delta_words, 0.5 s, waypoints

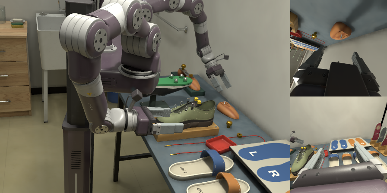R 132 482 824, 96 7 27, 28 -8 -96, 94. L 477 642 1478, 52 69 -51, 64 8 77, 94. Base. Camera 1563, 4 44 89, 100 -10 0

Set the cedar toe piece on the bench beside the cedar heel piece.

R right 0 tipaway 0 L right 2 down 34 away 4 tipaway 7 cw 23 B501500500
